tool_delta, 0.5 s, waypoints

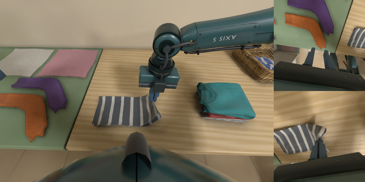R 56 351 283, -6 100 -1, 100 6 -1, 2. L -372 216 252, -1 100 -1, 100 1 -9, 28. Base. Head 0 48. Camera 430, 0 74 67, 100 0 0

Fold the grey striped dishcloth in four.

R503464469499502502498 L500500500
